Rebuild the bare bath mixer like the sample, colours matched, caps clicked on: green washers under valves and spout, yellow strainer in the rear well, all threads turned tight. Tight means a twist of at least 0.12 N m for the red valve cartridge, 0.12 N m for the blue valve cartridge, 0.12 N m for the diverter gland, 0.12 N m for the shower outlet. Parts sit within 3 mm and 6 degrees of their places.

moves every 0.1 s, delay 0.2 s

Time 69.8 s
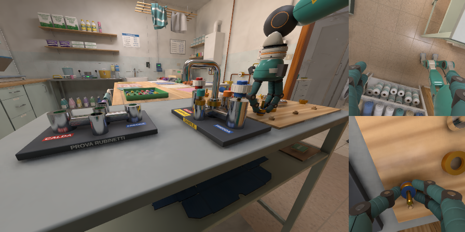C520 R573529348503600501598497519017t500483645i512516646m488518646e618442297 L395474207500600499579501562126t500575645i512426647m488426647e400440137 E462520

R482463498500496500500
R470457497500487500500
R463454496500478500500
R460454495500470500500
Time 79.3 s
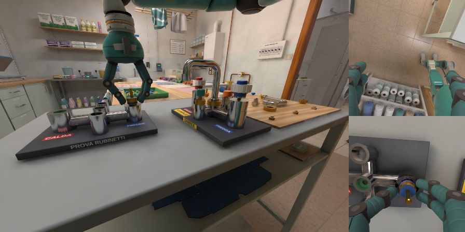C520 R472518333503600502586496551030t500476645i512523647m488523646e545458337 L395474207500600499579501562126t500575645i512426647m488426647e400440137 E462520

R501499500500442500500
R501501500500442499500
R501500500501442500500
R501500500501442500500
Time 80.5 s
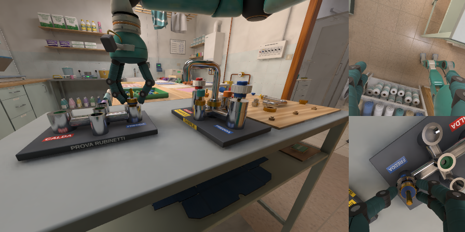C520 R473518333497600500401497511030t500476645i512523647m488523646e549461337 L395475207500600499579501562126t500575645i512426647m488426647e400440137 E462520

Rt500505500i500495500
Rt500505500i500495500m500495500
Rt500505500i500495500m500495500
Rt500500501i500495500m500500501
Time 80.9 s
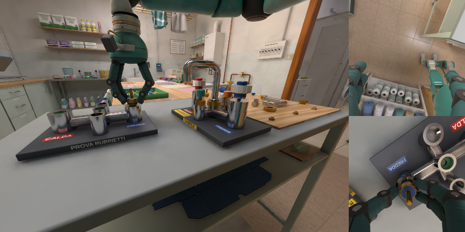C520 R473518333497600500401497511024t500479645i512520647m488520646e549461337 L395475207500600499579501562126t500575645i512426647m488426647e400440137 E462520

Rt500514494i500489496m500489496
Rt500529485i500478490m500478490
Rt500532482i500476488m500475488
R500500500500504500500t500527486i500479491m500479491
R500500499500525500500t500528486i500478491m500478491
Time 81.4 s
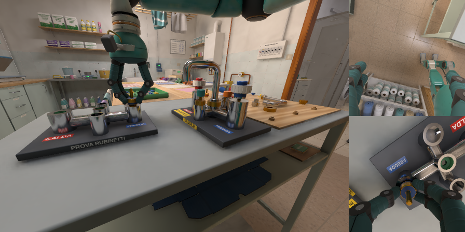C520 R473518333497600500401497511018t500482645i512517647m488517646e549461337 L395475207500600499579501562126t500575645i512426647m488426647e400440137 E462520

R500500499500547500500e500496500
R500500499500557500500
R500500499500559500500t500529484i500477489m500476489
R500500499500559500500t500530482i500475488m500474488e497495499
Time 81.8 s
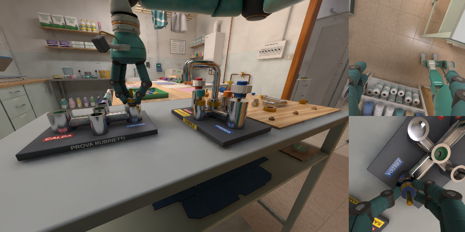C520 R473518333497600502411497545016t500483645i512516646m488517646e549460337 L395474207500600499579501562126t500575645i512426647m488426647e400440137 E462520

R500500499499559501500t500532481i500473487m500473487
R500500500499560501500t500535478i500471485m500470485
R500500500499560500500t500536477i500469484m500469484
R500500500499559500500
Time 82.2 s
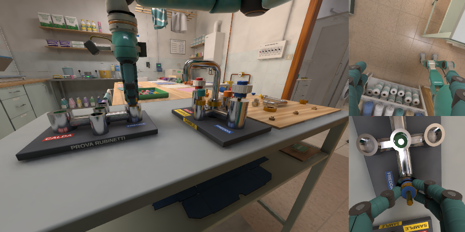C520 R472518332499600504479496598016t500484645i512516646m488517646e547458337 L395474207500600499579501562126t500575645i512426647m488426647e400440137 E462520

R500500500499559500500e496495499
R501500500499559500500
R501500500499559500500
R501500499499559500500
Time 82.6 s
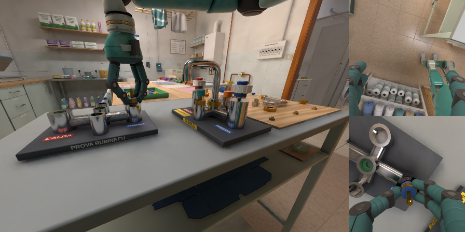C520 R472518333502600503563496578016t500484645i512516646m488517646e545458336 L395474207500600499579501562126t500575645i512426647m488426647e400440137 E462520

R501500499499560500500
R501500499499560500500
R501500499499559500500e502496500
R501499499499559501500
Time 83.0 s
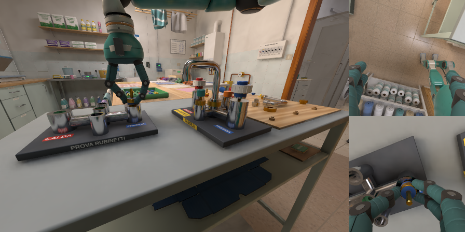C520 R472518333503600500600497500016t500484645i512516646m488517646e544457336 L395475207500600499579501562126t500575645i512426647m488426647e400440137 E462520

R501499499500559501500
R501500498500559500500
R501499498499559500500e504494499
R501499498499559501500
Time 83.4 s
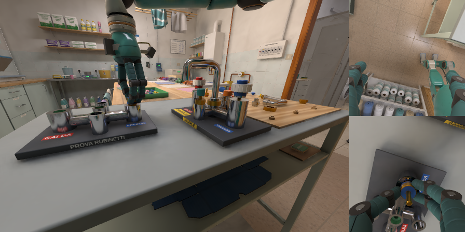C520 R472518333502600498571497429016t500484645i512516646m488517646e545455336 L395474207500600499579501562126t500575645i512426647m488426647e400440137 E462520

R501499498500559501500
R501499498500559501500
R500499498499559501500
R500499498499559501500e503493499
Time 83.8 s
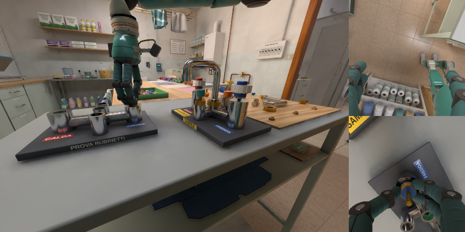C520 R472518333500600497479497402016t500484645i512516646m488517646e547454336 L395474207500600499579501562126t500575645i512426647m488426647e400440137 E462520

R500499498499555500500
R500499499500535500500
hold
R499499499500502500500
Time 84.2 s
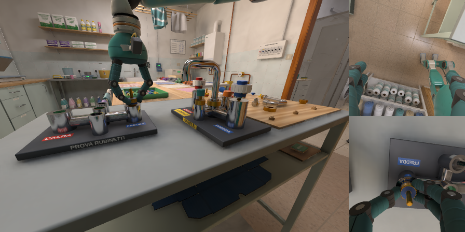C520 R473518333497600499412497453016t500484645i512516646m488517646e548452336 L395474207500600499579501562126t500575645i512426647m488426647e400440137 E462520

hold
hold
Rt500529484i500477489m500476489
Rt500511496i500492497m500492497
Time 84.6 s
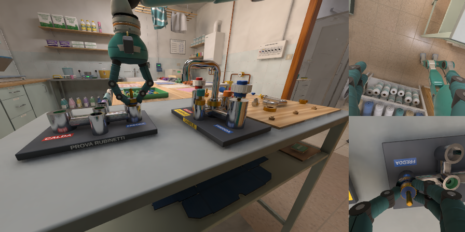C520 R473518333497600499407497463017t500483645i512516646m488517646e549451336 L395474207500600499579501562126t500575645i512426647m488426647e400440137 E462520

Rt500499500i500501500m500501500
Rt500498500i500502500m500502500
Rt500498500i500503500m500503500
R500500500t500498500i500504500m500504500
Rt500498499
Rm500501500
Ri500502500
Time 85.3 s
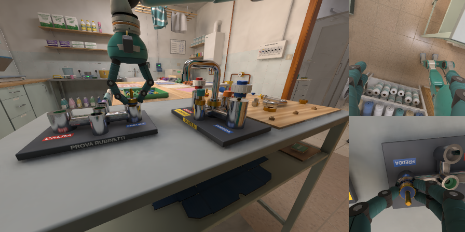C520 R472518333497600499407497463024t500479645i512519646m488520646e548451336 L395474207500600499579501562126t500575645i512426647m488426647e400440137 E462520

Rt500499500m500501500
R500500500500496500500t500499501
R500500500500477500500t500499501i500501500
R500500501500457500500t500499501
R500500501500447500500
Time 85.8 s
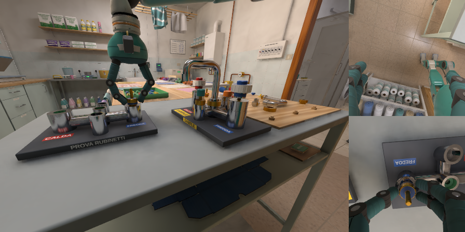C520 R472518333497600499408497461028t500477645i512522647m488522646e548451336 L395474207500600499579501562126t500575645i512426647m488426647e400440137 E462520

R499500501501445500500
R499500500501445500500e496501500
R499499500500445500500
R499499500500445500500
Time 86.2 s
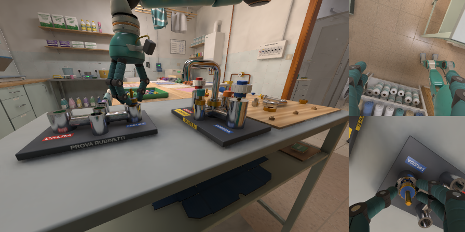C520 R472518333499600497457497410030t500476646i512523647m488523646e548454336 L395474207500600499579501562126t500575645i512426647m488426647e400440137 E462520

R499500500501446500500
R499500500501446500500
R499500499501445499500
R500500499501445500500e497501500
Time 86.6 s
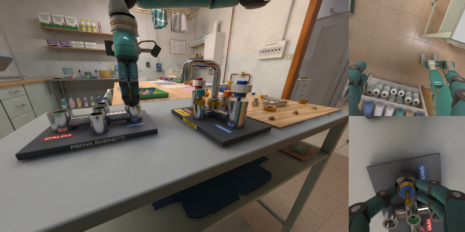C520 R472518333501600497537497407030t500476646i512523647m488523646e546455336 L395474207500600499579501562126t500575645i512426647m488426647e400440137 E462520

R500500500500445500500
R500500500500445500500
R500500499501445500500
R500500499501445500500e501500500
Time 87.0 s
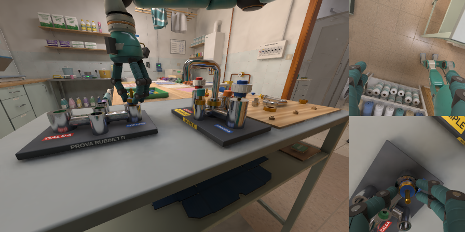C520 R472517333503600499594497465030t500476646i512523647m488523646e545456336 L395474207500600499579501562126t500575645i512426647m488426647e400440137 E462520

R500500499500445499500
R500500499500445499500
R500500499501446500500
R501500500501446500500
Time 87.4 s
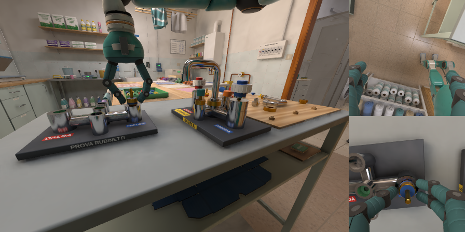C520 R472518333503600502589496545030t500476646i512523647m488523646e545457336 L395474207500600499579501562126t500575645i512426647m488426647e400440137 E462520

R501500500500445500500e505499500
R501500500500445500500
R501499500500445500500
R501501500500445499500
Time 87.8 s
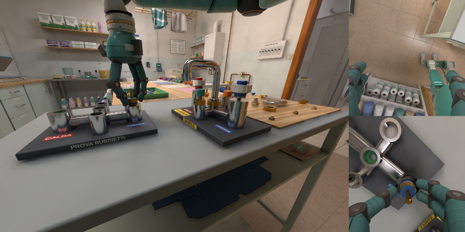C520 R472518333501600504527496596030t500476646i512523647m488523646e546458337 L395474207500600499579501562126t500575645i512426647m488426647e400440137 E462520

R500500501501445500500
R501500501501445500500
R501500501500446500500
R500500500500446500500e502500500
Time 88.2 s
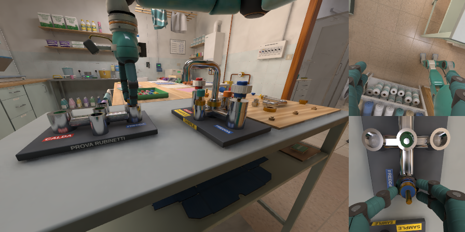C520 R472518333499600503456497590030t500476646i512523647m488523646e548459337 L395475207500600499579501562126t500575645i512426647m488426647e400440137 E462520

R500500500500449499500
R500500501501468499500
R500501500500488500500
hold
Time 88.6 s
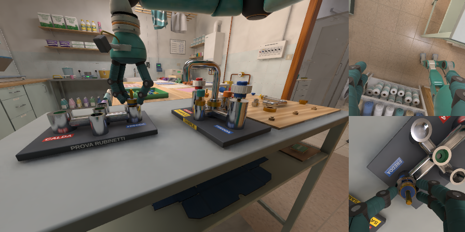C520 R472518333497600501402497521030t500476646i512523647m488523646e549460337 L395475207500600499579501562126t500575645i512426647m488426647e400440137 E462520

hold
Rt500505500i500496500m500497500
Ri500495500m500496500
Rt500505500i500495500m500496500
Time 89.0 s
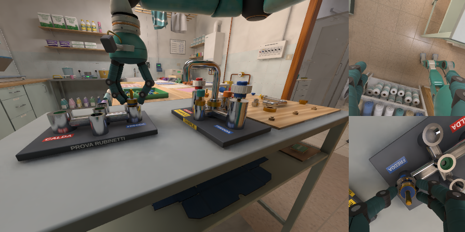C520 R472518333497600500401497511029t500476646i512523647m488523646e549460337 L395475207500600499579501562126t500575645i512426647m488426647e400440137 E462520

Rt500505500i500495500m500496500
Rt500500499i500495500m500496500
Rt500502499i500499500m500499500
Rt500517493i500489495m500489496
Rt500532483i500478489m500478490
R500499500500504500500t500539475i500470484m500470485
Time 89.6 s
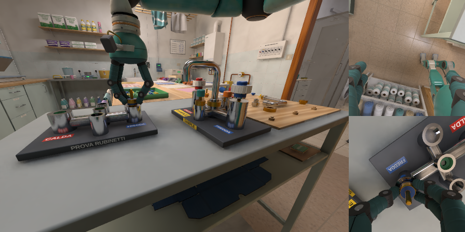C520 R472518333497600500401497511020t500480646i512517647m488518647e549460337 L395475207500600499579501562126t500575645i512426647m488426647e400440137 E462520

R500499500500525500500i500471485
R499499500500547500500t500537476
R499499500500557500500
R499499501500559501500e498495500
